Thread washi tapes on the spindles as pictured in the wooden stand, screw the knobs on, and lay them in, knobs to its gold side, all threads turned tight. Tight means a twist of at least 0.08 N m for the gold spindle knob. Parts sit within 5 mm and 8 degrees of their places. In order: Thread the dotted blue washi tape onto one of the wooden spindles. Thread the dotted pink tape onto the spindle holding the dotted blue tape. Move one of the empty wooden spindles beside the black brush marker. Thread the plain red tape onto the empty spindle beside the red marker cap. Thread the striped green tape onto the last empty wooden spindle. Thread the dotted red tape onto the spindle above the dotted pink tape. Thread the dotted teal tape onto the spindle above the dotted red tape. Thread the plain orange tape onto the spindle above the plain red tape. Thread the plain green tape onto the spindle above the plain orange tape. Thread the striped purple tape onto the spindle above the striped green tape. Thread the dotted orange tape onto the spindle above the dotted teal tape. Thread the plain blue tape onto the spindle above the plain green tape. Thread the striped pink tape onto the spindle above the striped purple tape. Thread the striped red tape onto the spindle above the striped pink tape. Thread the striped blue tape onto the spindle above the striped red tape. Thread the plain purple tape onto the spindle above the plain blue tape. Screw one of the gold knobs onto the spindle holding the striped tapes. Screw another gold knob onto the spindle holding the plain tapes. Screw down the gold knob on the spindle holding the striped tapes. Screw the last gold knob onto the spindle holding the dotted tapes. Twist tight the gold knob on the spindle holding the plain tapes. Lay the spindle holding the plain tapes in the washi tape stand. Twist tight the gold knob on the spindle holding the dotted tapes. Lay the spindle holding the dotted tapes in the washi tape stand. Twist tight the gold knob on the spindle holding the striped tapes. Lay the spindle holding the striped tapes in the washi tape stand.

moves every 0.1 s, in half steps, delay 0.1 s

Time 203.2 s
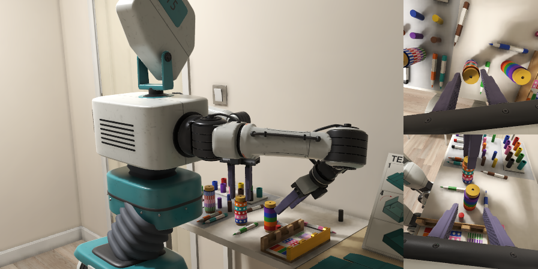C511 R563629590453571553575500567057e578556486 L531629617500600500595501470046e475554666

L501500502500398500500
L500500500500398500500
L500498500500398500500
L500498500500398500500
L500500500500398500500
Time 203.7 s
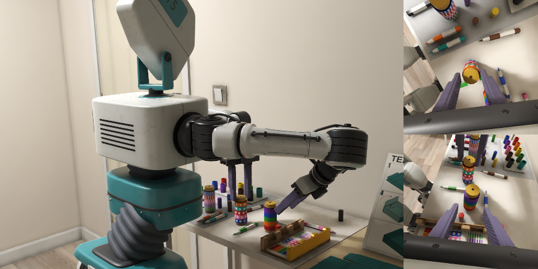C511 R563629590453571553575500567057e578556486 L531629617499600500578501563046e475555666

L500500500502398499500
L500500500502398499500
L500498500500398500500
L500500500500398500500
L500500500500406500500
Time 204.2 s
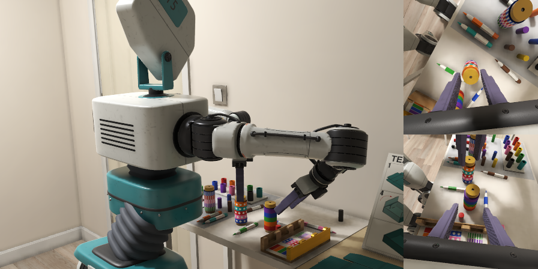C511 R563629590453571553575500567057e578556486 L531629617499600500501500600046e475555666

L500500500500442500500e502494499
hold
hold
L500500500
L500500500500500500478
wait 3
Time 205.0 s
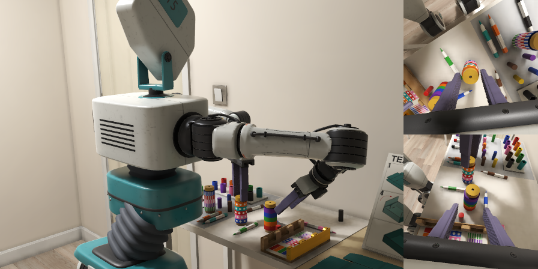C511 R563629590453571553575500567057e578556486 L531629617500600499466500594046e475554666

hold
hold
L500502500
L500512500
L500524500500508500500
L500526500500542500500
